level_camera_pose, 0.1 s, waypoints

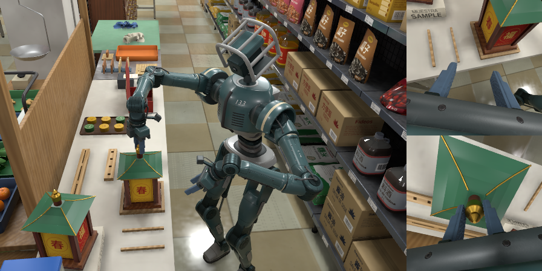R -232 875 1219, 0 100 0, 61 0 -79, 29. L -12 925 1052, -68 71 21, 30 0 95, 58. Base. Camera 1154, 2 55 84, 100 -4 0
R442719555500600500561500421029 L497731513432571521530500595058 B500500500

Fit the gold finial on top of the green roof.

R442719555500600500533500406018
